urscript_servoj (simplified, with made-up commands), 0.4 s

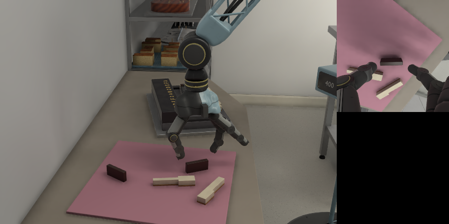R joints -26 40 -36 113 35 41 155, 648 -23 76, -4 0 -100, -99 11 4, 73, tips 0 -50 176, 30 125 157, 0 46 178, -30 124 157. Torso joints 490. Base. Camera 1117 880 610, -36 -85 -39, -92 39 0
servoj([-0.4523, 0.6949, -0.6254, 1.9783, 0.6053, 0.7118, 2.7013])
rq_move(133)
set_thumb([0.000, -0.050, 0.176])
set_index([0.030, 0.125, 0.157])
set_middle([0.000, 0.046, 0.178])
set_ring([-0.030, 0.124, 0.157])
set_torso([0.490])
set_base([0.000, 0.000, 0.0000])

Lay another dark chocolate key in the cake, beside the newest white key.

servoj([-0.4462, 0.7017, -0.6151, 1.9772, 0.6123, 0.7024, 2.6892])
rq_move(132)
set_index([0.030, 0.125, 0.156])
set_middle([0.000, 0.047, 0.178])
set_base([0.000, 0.000, -0.0005])
